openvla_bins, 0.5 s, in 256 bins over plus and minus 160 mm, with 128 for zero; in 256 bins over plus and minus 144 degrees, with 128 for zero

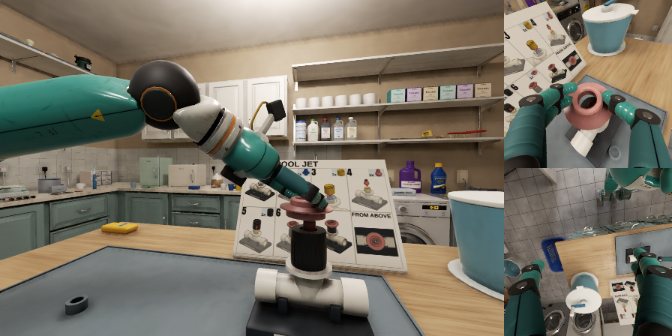R 355 -240 2, 0 100 3, -94 -1 34, 126, tips 0 -75 146, 12 74 147, -12 74 147. L 83 41 336, 76 51 41, 36 20 -91, 39, tips 0 29 145, 12 -23 146, -12 -30 147. Base. Head 20 1. Camera 254, 0 -100 -2

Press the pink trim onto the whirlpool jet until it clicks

128 128 128 128 128 128 255 128 128 128 128 128 128 128 128 128 129 132 126 128 128 127 48 128 128 128 128 128 128 128 128 128 128 128 128 128 128
